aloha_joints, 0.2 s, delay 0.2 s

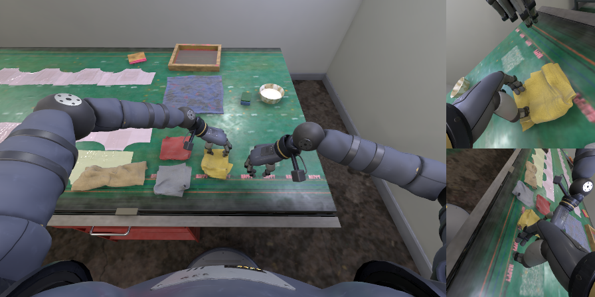R joints 51 52 -72 117 74 -57 -20, 409 -123 942, -2 -8 -100, 21 97 -9, 20, tips 15 29 124, 23 64 126, 6 64 126, -10 40 66, -21 40 60. L joints 80 19 -121 68 -39 33 106, 543 22 866, 0 -2 -100, 0 100 -2, 37, tips 15 -21 124, 24 -72 125, 6 -72 125, -10 -40 67, -21 -39 60. Torso joints 799. Base. Head 0 55. Camera 121 0 1500, 57 0 -82, 0 -100 0
[1.402, 0.325, -2.113, 1.189, -0.689, 0.569, 1.846, 0.38, 0.015, -0.021, 0.124, 0.024, -0.072, 0.125, 0.006, -0.072, 0.125, -0.010, -0.040, 0.067, -0.021, -0.039, 0.060, 0.886, 0.911, -1.260, 2.036, 1.288, -1.001, -0.351, 0.21, 0.015, 0.029, 0.124, 0.023, 0.064, 0.126, 0.006, 0.064, 0.126, -0.010, 0.040, 0.066, -0.021, 0.040, 0.060, 0.799, 0.000, 0.000, 0.000, 0.001, 0.960]

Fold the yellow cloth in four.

[1.390, 0.321, -2.110, 1.176, -0.688, 0.572, 1.837, 0.34, 0.015, -0.026, 0.124, 0.024, -0.069, 0.126, 0.006, -0.068, 0.125, -0.010, -0.040, 0.067, -0.021, -0.039, 0.060, 0.887, 0.910, -1.260, 2.032, 1.291, -1.002, -0.354, 0.21, 0.015, 0.029, 0.124, 0.023, 0.064, 0.126, 0.006, 0.064, 0.126, -0.010, 0.040, 0.066, -0.021, 0.040, 0.060, 0.799, 0.000, 0.000, 0.000, 0.000, 0.960]
